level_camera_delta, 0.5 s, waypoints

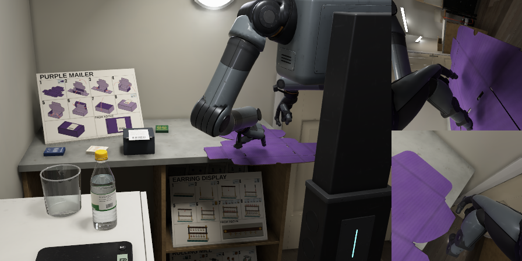R 419 573 1767, 7 91 -40, -16 40 90, 33, tips 17 12 111, 27 80 112, 6 44 75, -13 40 67. L 232 573 1519, -9 73 68, -97 8 -22, 70, tips 17 13 122, 29 -103 125, 6 -44 75, -13 -40 67. Base. Camera 1457, 1 33 95, 100 -2 0

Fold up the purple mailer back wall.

R500502500500500500501t500499501i500500500m500500500r500500500 L508528502504499501501t500500500i500499500m500500500r500500500 B500500500
